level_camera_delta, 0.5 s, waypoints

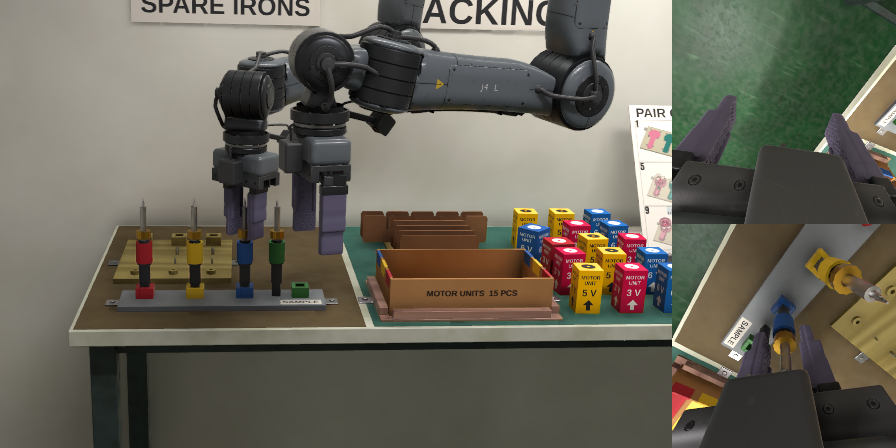R -130 408 1416, -1 100 0, -82 -1 57, 33. L -14 322 1113, 0 100 0, -33 0 94, 94. Base. Camera 528, 1 27 96, 100 -3 0

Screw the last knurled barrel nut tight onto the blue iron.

R500500500500379500500 L500500500 B500500500
